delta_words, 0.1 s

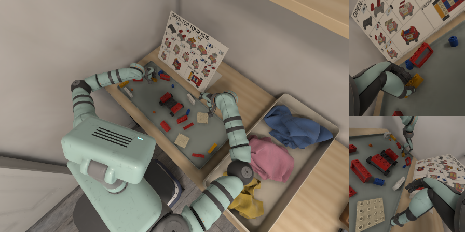R 133 799 404, 0 100 -1, -52 0 85, 74, tips 12 -4 104, 20 82 105, 6 82 105. L -180 871 635, 0 100 0, -42 0 -91, 11, tips 13 -27 104, 20 -51 105, 5 -50 105. Base. Camera 897, -4 92 39, 100 4 0

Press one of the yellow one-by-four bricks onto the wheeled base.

R right 0t500500500i500500500m500500499 L right 1 up 11 near 2 cw 1 close 11t502482493i499509497m499508497
